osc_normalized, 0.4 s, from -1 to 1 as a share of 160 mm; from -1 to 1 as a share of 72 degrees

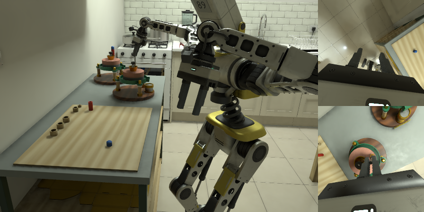R 151 -708 252, 23 -26 -94, -74 -67 0, 9. L 398 281 294, 30 6 -95, 21 -98 0, 50. Base. Camera 797 861 575, -43 -82 -37, -89 46 2

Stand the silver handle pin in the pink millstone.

[0.019, -0.025, -0.090, 0.000, 0.000, 0.000, 1.00, 0.000, 0.000, 0.000, 0.000, 0.000, 0.000, 0.09, 0.000, 0.000, 0.000]
